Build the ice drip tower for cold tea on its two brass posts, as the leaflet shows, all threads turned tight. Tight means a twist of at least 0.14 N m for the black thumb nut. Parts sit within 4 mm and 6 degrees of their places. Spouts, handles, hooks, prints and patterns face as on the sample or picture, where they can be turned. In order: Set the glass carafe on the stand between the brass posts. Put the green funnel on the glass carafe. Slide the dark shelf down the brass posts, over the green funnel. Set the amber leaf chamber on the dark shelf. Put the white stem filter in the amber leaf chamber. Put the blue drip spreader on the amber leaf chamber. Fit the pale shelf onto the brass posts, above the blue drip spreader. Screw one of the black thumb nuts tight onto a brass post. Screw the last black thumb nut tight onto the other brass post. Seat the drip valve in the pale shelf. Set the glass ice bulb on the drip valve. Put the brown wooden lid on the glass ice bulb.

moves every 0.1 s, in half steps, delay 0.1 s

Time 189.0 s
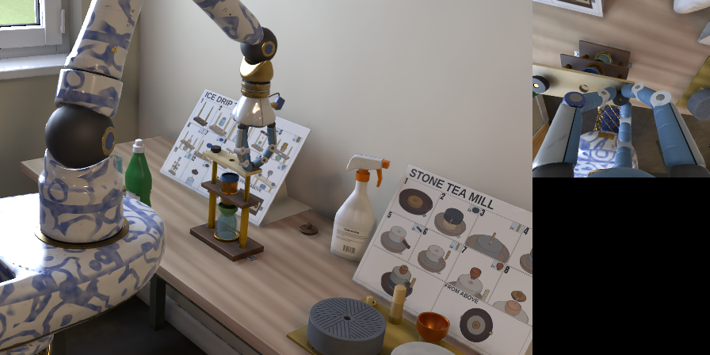C523 R503636593500600500540500409017t500483645i515501645m491515646e448528554

R499496497t500498500i500502500m497499500
R498494499t500497500i501503500m497500500
R498484499t500491500i508509500m489502500
R497466501500498500500t500486501i515514500m485503500
R484460509500490500500t500489501i512513500m486502500
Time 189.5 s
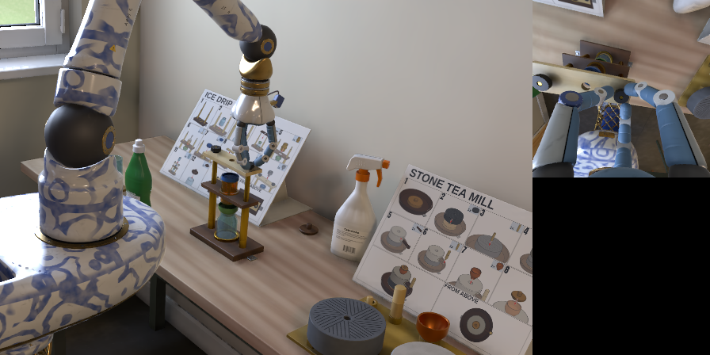C523 R503635593500600501540500408026t500478645i519505646m486516646e448527554

R463466525498480499500i506507501m491501501
R441474541497468501500m496500501
R427482551499460502500m498499500
R422488553500456500500i499500500
R419492556500456500500
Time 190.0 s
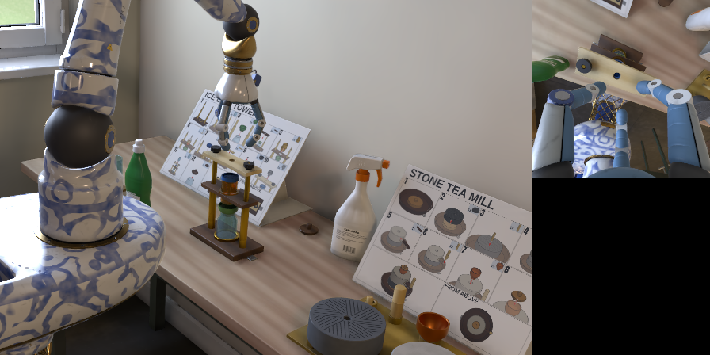C523 R491626601500600500560500420051t500467646i530516647m472517647e442525549

R417496555499454502500
R417498555501456503500
R417498555502456501500
R417498555500454500500
R417500554499454502500
